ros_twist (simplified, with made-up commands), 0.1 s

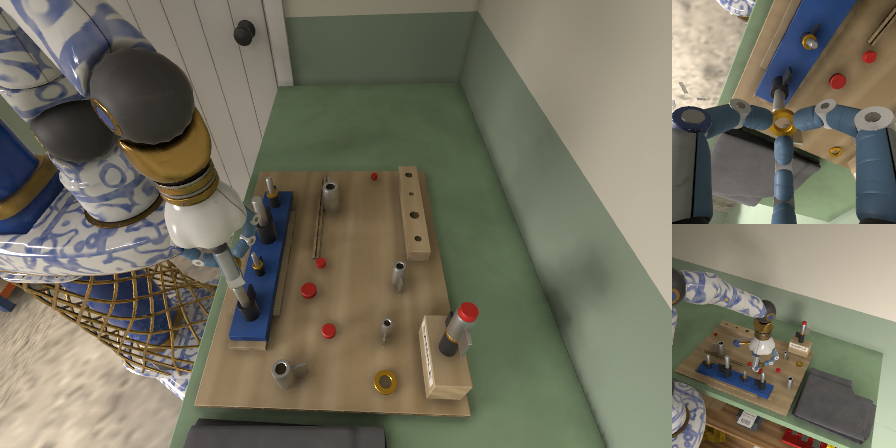R 358 -213 1013, 0 1 -100, 100 0 0, 21, tips 0 -19 133, 16 9 132, -16 9 133. Base. Camera 532 -466 1402, -6 64 -76, 100 4 -4

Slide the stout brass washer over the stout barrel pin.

twist: {linear: {x: -0.005, y: -0.016, z: -0.009}, angular: {x: 0.00, y: 0.00, z: 0.00}}
gripper: {position: 0.006}
thumb: {thumb_x: 0.000, thumb_y: 0.000, thumb_z: 0.000}
index: {index_x: 0.000, index_y: 0.000, index_z: 0.000}
middle: {middle_x: 0.000, middle_y: 0.000, middle_z: 0.000}
cmd_vel: {linear: {x: 0.000, y: 0.000}, angular: {z: 0.00}}
